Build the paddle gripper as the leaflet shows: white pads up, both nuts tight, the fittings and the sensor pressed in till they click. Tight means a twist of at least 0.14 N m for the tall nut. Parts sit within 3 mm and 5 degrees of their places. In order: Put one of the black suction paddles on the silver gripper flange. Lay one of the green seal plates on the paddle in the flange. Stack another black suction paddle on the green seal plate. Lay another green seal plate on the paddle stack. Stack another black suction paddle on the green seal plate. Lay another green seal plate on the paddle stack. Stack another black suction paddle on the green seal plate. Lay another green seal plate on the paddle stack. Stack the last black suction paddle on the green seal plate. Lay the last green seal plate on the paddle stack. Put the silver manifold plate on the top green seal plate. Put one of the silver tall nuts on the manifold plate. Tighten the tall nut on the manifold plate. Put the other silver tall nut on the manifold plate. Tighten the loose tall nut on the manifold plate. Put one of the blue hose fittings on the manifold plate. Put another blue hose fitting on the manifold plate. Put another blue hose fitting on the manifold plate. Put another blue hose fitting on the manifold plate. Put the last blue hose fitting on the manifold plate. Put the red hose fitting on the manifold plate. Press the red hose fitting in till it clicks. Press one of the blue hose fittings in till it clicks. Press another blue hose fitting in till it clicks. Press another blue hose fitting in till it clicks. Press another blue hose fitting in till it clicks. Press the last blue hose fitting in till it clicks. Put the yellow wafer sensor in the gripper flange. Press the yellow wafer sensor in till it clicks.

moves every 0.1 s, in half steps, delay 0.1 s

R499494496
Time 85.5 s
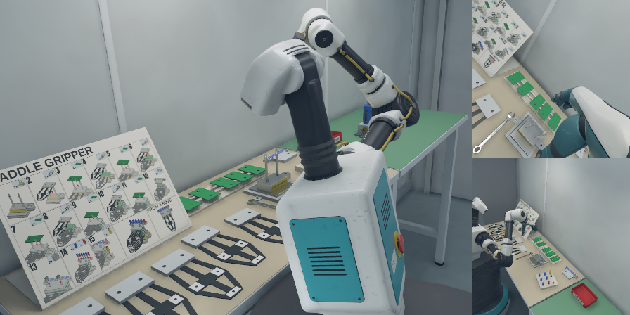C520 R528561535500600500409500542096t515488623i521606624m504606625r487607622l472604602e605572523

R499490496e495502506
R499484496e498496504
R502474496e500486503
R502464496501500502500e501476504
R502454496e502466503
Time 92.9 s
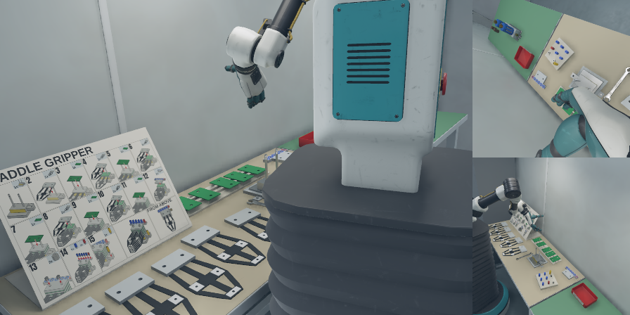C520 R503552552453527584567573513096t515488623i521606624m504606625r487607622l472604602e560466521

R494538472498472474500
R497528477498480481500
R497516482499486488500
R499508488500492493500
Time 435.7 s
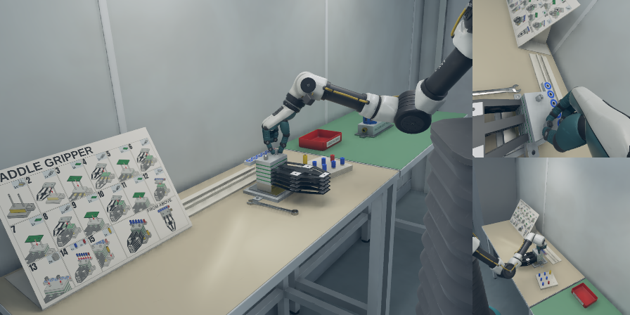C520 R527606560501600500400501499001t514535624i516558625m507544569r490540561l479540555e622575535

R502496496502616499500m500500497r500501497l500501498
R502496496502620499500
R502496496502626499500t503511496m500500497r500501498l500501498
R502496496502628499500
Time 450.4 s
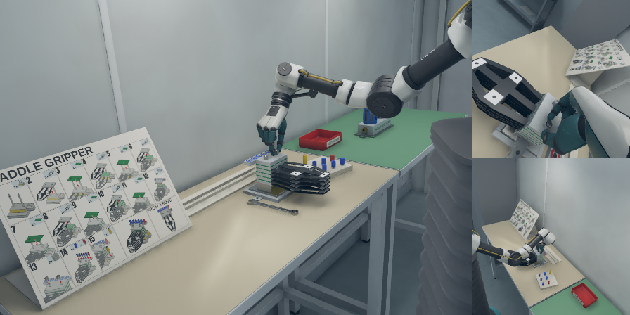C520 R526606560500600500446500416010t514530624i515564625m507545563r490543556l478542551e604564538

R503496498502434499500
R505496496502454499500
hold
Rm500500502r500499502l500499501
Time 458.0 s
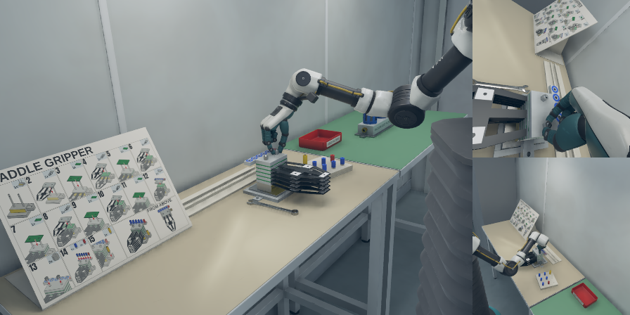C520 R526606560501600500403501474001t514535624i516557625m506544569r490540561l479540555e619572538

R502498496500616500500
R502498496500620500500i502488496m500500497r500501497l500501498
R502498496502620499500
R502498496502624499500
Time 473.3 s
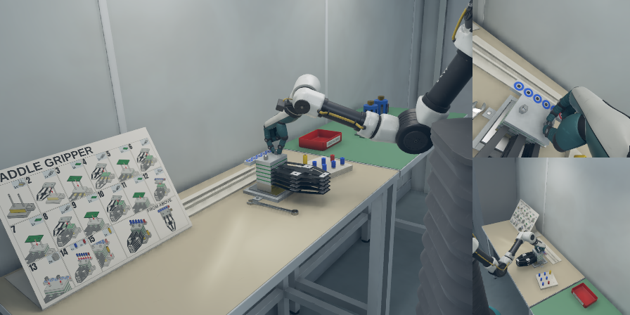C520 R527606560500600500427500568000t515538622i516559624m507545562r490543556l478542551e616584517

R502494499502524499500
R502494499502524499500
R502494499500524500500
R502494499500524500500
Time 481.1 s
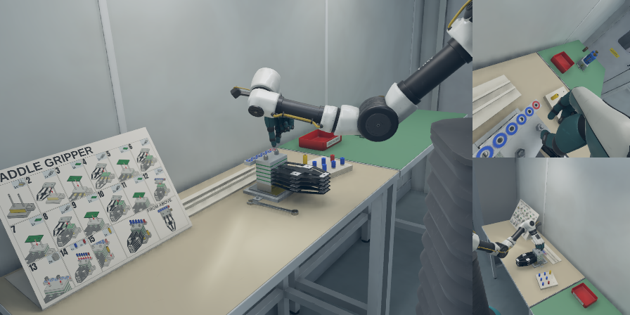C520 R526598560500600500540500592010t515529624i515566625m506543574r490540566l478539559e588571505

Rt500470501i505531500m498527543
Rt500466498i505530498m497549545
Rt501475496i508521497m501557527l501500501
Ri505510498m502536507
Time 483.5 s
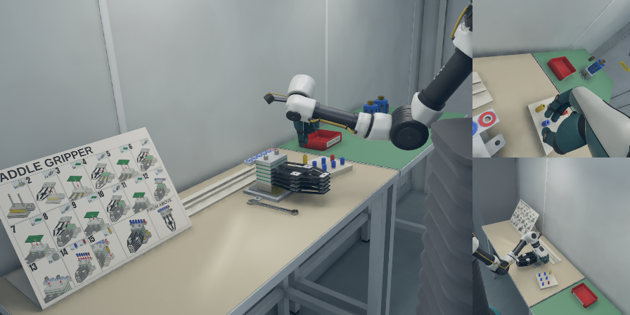C520 R550606577501600502525498597015t516534622i523563624m506564624r490540565l479539558e614582520

R538522524501492502500
R533524520500492500500t500496501
R525526513500494500500
R517526509502496499500
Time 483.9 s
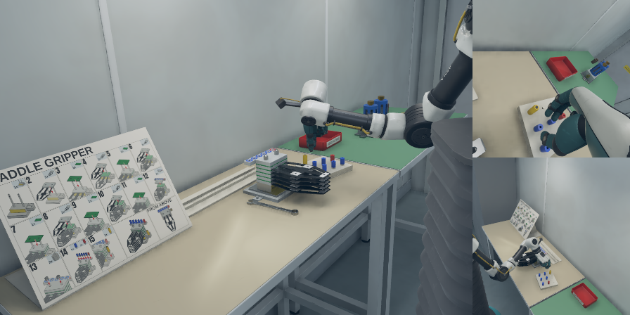C520 R558612582501600503520497598025t515527624i523567625m506567625r490540566l478539559e625583525

R512522506
R508518504
R504514502
R502510499
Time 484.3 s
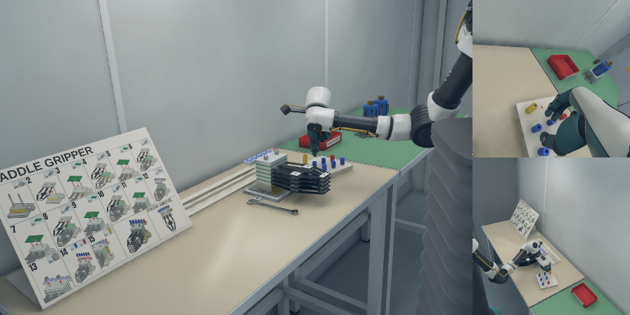C520 R561617584501600503518496598026t515526624i523567625m506567625r490540566l478539559e629583526

hold
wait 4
R499498498
hold
hold
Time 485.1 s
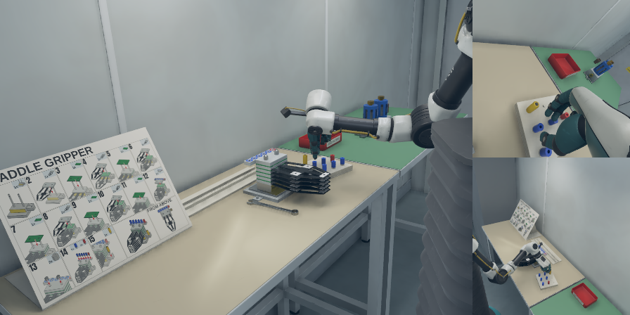C520 R561618584501600504518496598026t515526624i523567625m506567625r490540566l478539559e629584526

hold
R499502498498498501500
R498510497
R499520498
R500526497501500502500
R500526497
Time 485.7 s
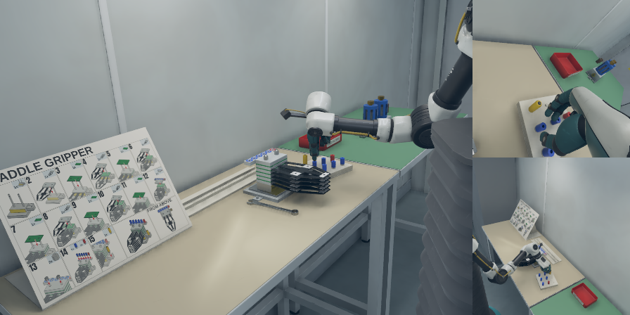C520 R560621584501600503517497598026t515526624i523567625m506567625r490540566l478539559e629584525

R502526496
R500518497
R502510499
R499502498
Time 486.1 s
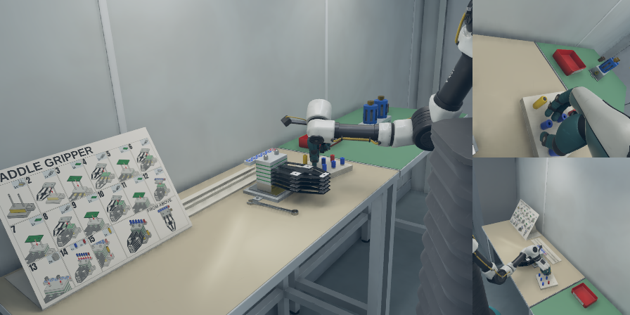C520 R560626584500600503517497598026t515526624i523567625m506567625r490540566l478539559e630585523

hold
hold
R502496499
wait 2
Rt500506500i500496500m500496500
hold
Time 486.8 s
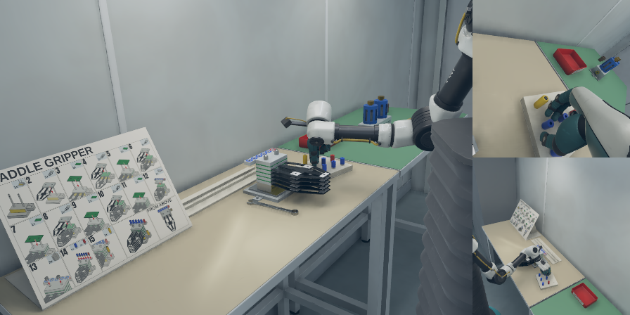C520 R560627584500600503517497598026t515526624i523567625m506567625r490540566l478539559e630585523

Rt500506500i500496500m500496500
Rt500505500i500496500m500496500
Rt500505500i500496500m500496500
Rt500505500i500496500m500496500
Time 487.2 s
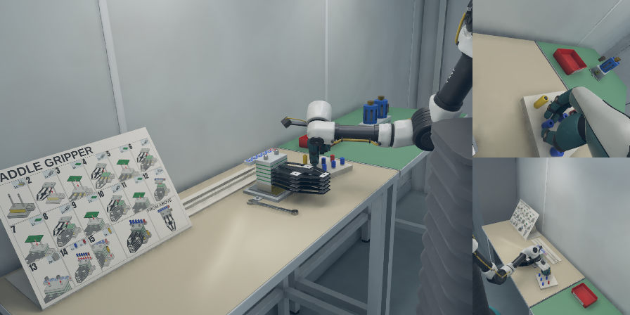C520 R560627584500600503517497598014t515533625i523562625m506562625r490540566l478539559e630585523

Rt500505500i500496500m500496500
Rt500501499i500499500m501500500
Rt501508497i500497499m500497499r500500499l501500499
Rt502516494i499494498m500494497r500500497l501500497
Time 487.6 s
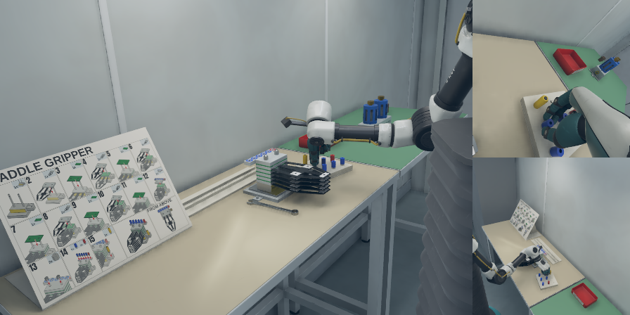C520 R560627584500600503517497598010t515535625i524559626m507560625r490540566l478539559e630585523

Rt502521492i498491496m499491495
Rt502519493r500500497
Ri498491496m499490495r500500497l500500498
Rm500491496l501500498
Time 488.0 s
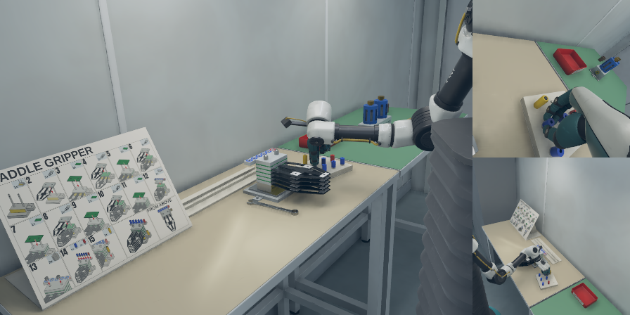C520 R560627584500600503517497598005t514538624i523558625m506559624r490540562l479539556e630585523

Ri499491497r500500497l501501498
Rr500501497l500501498
R500488497
R500474497r500501498l500500498
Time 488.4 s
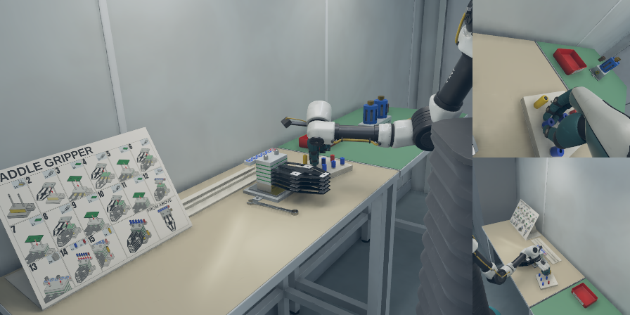C520 R560627584500600503517497598005t514538624i524558625m506559624r490540559l479541554e630585523

R490452493500496500500
R471430485500488500500t504518493r500501498l500501498
R445416471500476500500
R422414461500464500500
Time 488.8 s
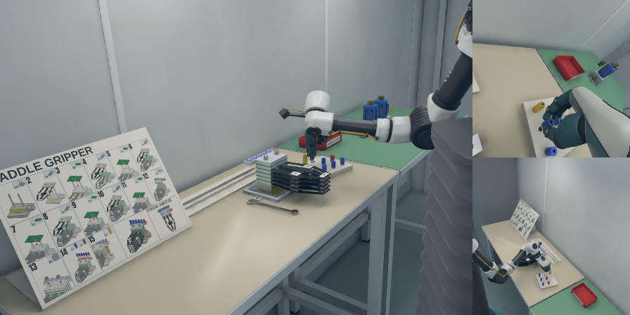C520 R557617582500600503512497599005t514538624i524558625m506559624r490541557l478541552e628584524

R405416452500456500500r499501499
R395422445502452499500
R391432440502450499500
R391440437500450500500
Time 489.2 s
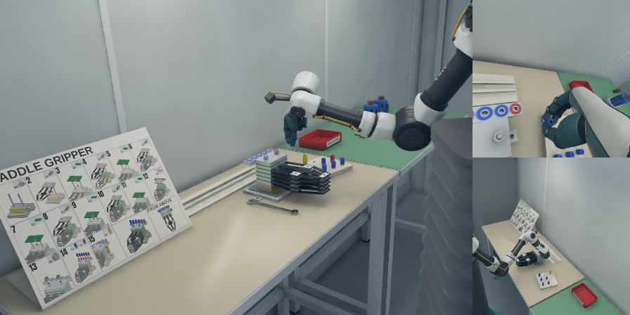C520 R538602573500600504483496598005t515539624i524558625m506559624r490542556l478542551e615583519

R392450432501450502500
R393464423501448502500
R399484418500450500500
R412504421500454500500
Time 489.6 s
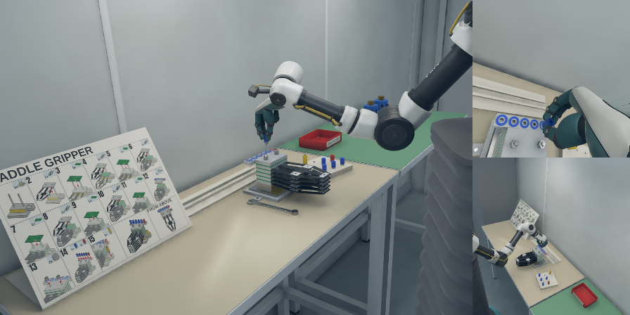C520 R517594559499600504450496587005t515539624i524558625m506559624r490542556l478542551e600579510

R436520440501466502500
R465532464500480503500
R488526484500492503500
R501514494
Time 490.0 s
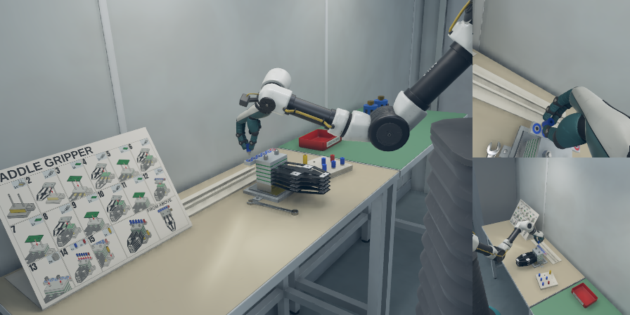C520 R505598549498600503434496575005t515539624i524558625m506559624r490542556l478542551e593576502

Rt505517494m499490496r500501500
hold
hold
hold
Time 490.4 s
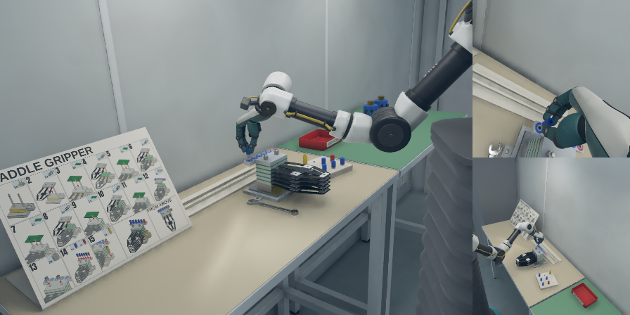C520 R505599549497600503434496575005t516538624i524558625m506558624r490543556l478542551e594577502

Rt502515494m500494497
Rt501512496i498493498m500496498
hold
Rm500495498
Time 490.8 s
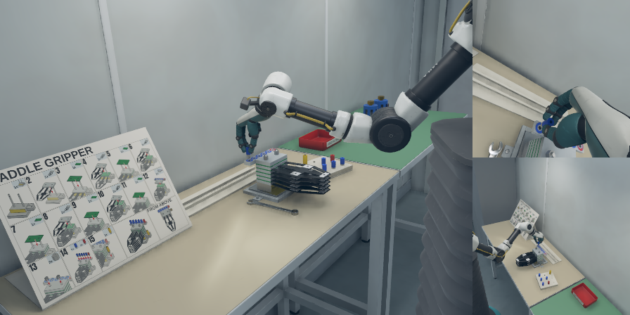C520 R505600549497600503434496575005t516538624i524559625m506558624r490543556l478542551e594577502

hold
hold
R503500498
R505502496498500504500
R505506496499500506500
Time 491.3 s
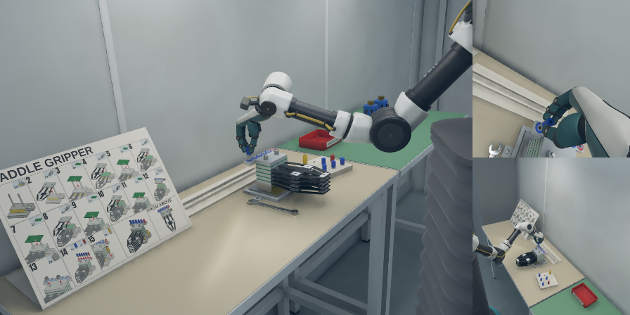C520 R505600549497600503434496575005t516538624i524559625m506558625r490543556l478542551e594577502

R503508498
R503508498
R503508498
R502510496
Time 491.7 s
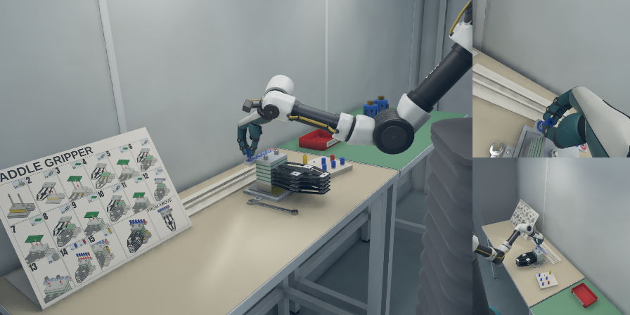C520 R506602549495600503434495575005t516538624i524559625m506558625r490543556l478542551e596578502

R500510497
R502506499
R503496498t502514495i498491497m500494497
Rm500493497
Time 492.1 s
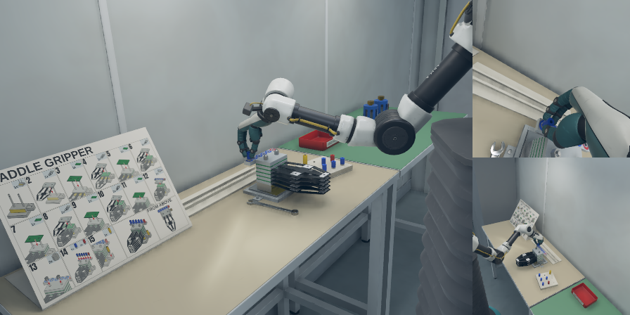C520 R506603549495600503434494575005t516538624i524558625m506558625r490543556l478542551e596579501

Ri498491496
hold
hold
hold
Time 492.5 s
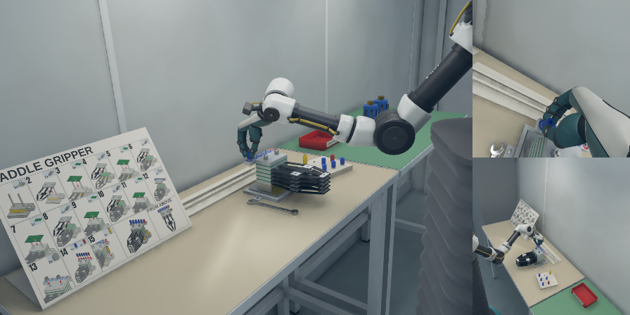C520 R506603549495600503434495575005t516538624i524558625m506558624r490543556l478542551e596579501

R502494499t501512496i498493498m500495498
R502492499t500504498i499497499m500498499
Rt500499500i500501500m500501500
R500488497t500497500i500503500m500503500
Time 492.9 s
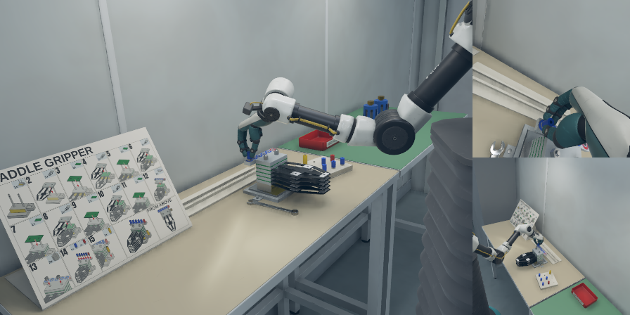C520 R506603549495600503434495575006t515538624i524559625m506558625r490543556l478542551e596579502

R503472498t500496500i500505500m500505500
R510454500t500489500i500509500m500509500r500499502l500499503
R542450515500508500500t500491500i500506500m500506500r500498506
R579460530498514501500t500494500r500499504l501498506
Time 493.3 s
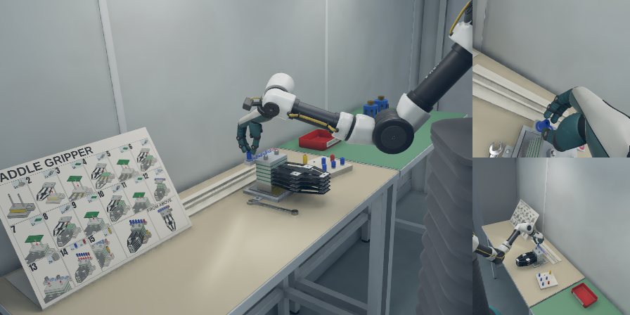C520 R506599549495600503434495575017t515532624i524564625m506564625r490543556l478541552e596578502

R609486543498520501500
R619508547500520500500r500498503l500500503
R619528547499520498500r500498504l500500502
R617534547500520497500l500500502
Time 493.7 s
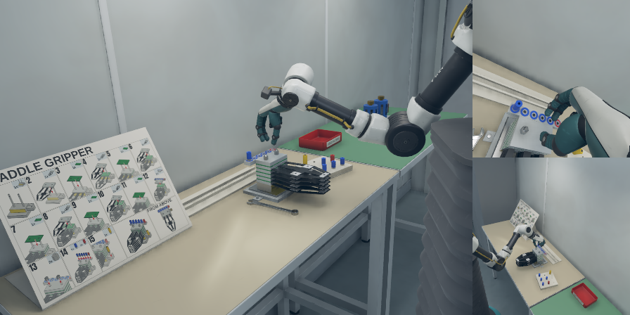C520 R524596557494600503443494582026t515526624i524568625m506567625r490541561l479539557e609584510

R618540545500520497500r500500502
R617542544500520497500
R614548543500520497500r500501501
R606554542499520496500r500501501
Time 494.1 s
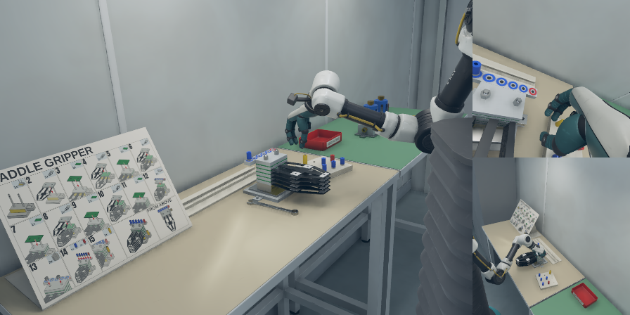C520 R547604566496600504454495589026t515526624i524568625m506567625r490539565l478539559e633586523

R590562534499516496500
R571564526499512496500
R542554515499508498500
R520540507
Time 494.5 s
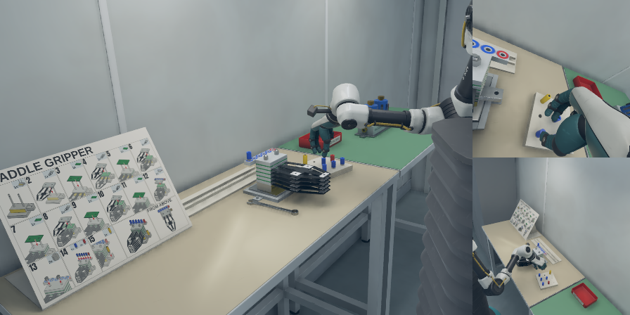C520 R565615574498600503464496593026t515526624i524568625m506567625r490540566l478539559e653580532

R504520499
hold
hold
hold
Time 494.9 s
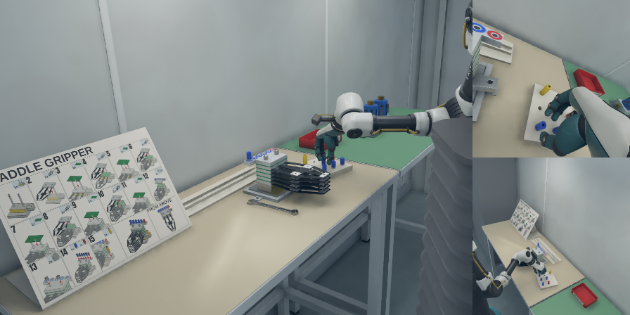C520 R568621575499600503466497594026t515526624i524568625m506567625r490540566l478539559e656580531

hold
hold
R496498498
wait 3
R498504497
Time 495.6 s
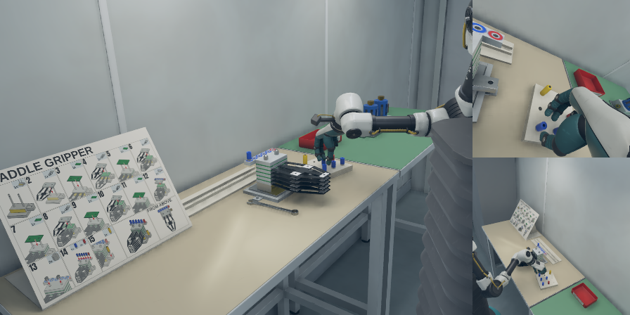C520 R568621575499600503466497594026t515526624i524568625m506567625r490540566l478539559e655580531

R498512497502502499500
R498520497
R499524498
R499520498
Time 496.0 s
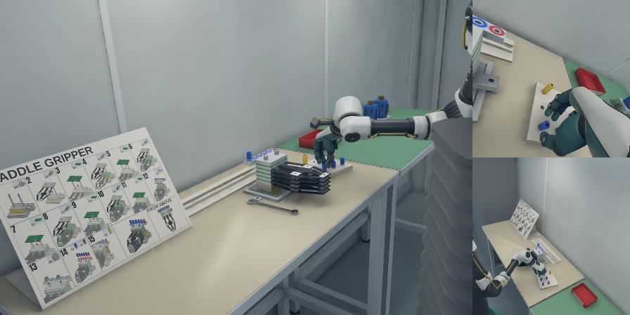C520 R567624575499600504467496594026t515526624i524568625m506567625r490540566l478539559e654582529

R499512498
hold
hold
hold
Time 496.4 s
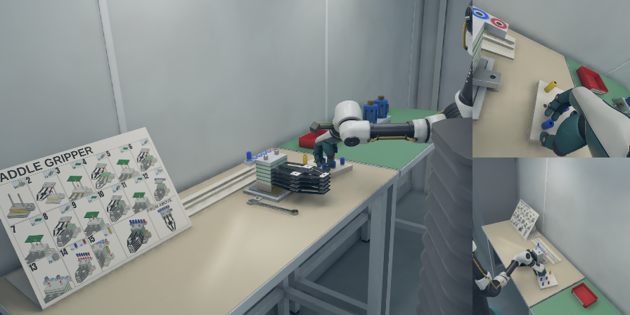C520 R567627575499600504466496594026t515526624i524568625m506567625r490540566l478539559e654583527

Rt500504500i500496500m500496500
hold
Rt500504500m500496500
Rt500504500i500496500m500496500
Ri500496500m500496500
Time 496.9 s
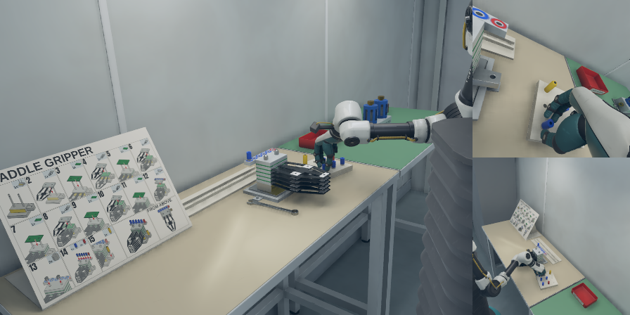C520 R567627575499600504467496594018t515530624i524564625m506563625r490540566l478539559e654583527

Rt500503500i500496500m500496500
Rt500504500i500496500m500496500
Ri500496500m500496500
Rt499504500i500496500m500496500
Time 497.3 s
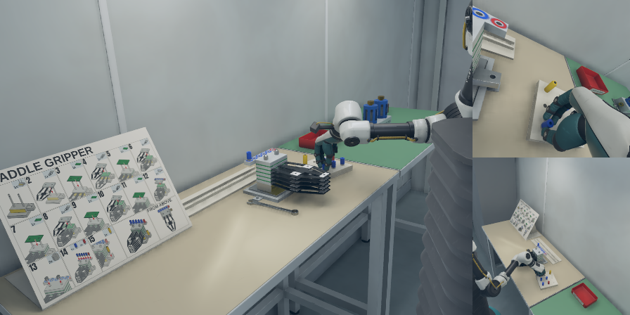C520 R567627575499600504467496594009t516534624i524559625m506558625r490540566l478539559e654583527

Rt499499500i499495500m500501500
Rt500507498i499498499m500498499
Rt502515495i498495498m500494497r500500497l501500498
Rt503518493i498495497m500492496
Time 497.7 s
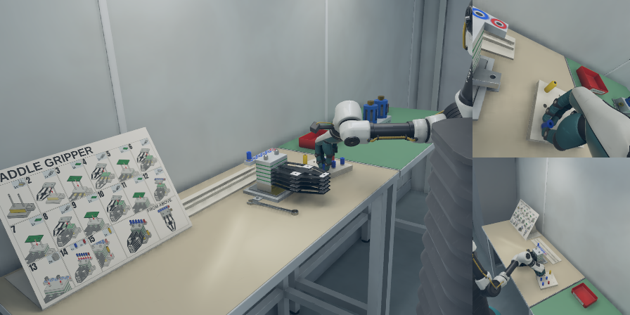C520 R567627575499600504467496594007t515535624i524556625m506557625r490540566l478539559e654583527

Rt502513496m500494497r500500497l501500497
Ri499493497m500493497r500500497
Rt501512496i499492497l501500498
Rt501514495r500500497l500500498
